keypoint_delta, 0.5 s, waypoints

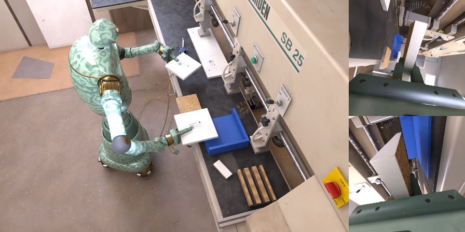R 37 1395 878, 89 0 46, 0 100 0, 18. L -35 1351 1407, 68 1 -74, 0 -100 -1, 18. Base. Camera 2379, -3 82 58, 100 4 0

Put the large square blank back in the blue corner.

R500506500499515501499479501 L499505500500515500500480499 B500500500
